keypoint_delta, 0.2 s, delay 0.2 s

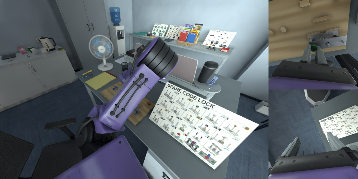R 433 165 9, 0 100 0, -56 0 83, 94. L -51 537 477, 0 100 0, 39 0 -92, 19. Base. Head 56 42. Camera 627, 0 67 74, 100 0 0

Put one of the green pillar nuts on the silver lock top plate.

R500500501 L500501505475500521527500481 B500500500
